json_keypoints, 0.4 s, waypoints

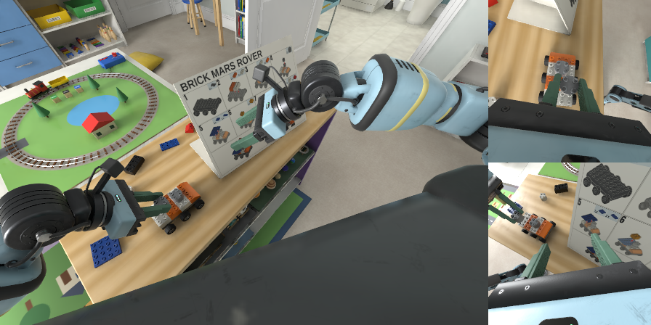R 504 -111 188, 30 67 -68, 91 -41 -1, 73. L 418 111 109, 26 -59 -77, -92 -40 0, 30. Base. Camera 181 -22 544, 54 -17 -82, -30 -95 0
{"right": {"points": [468.7, -191.9, 269.8, 461.9, -92.1, 188.7, 546.9, -130.8, 187.7]}, "left": {"points": [387.0, 182.0, 201.0, 394.6, 101.2, 109.1, 440.9, 121.2, 109.1]}, "base": [0.0, 0.0, 0.000]}

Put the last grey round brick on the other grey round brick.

{"right": {"points": [468.5, -191.8, 269.7, 461.7, -92.0, 188.7, 546.7, -130.7, 187.8]}, "left": {"points": [411.9, 150.3, 204.3, 439.3, 77.2, 112.6, 457.3, 86.6, 112.7]}}
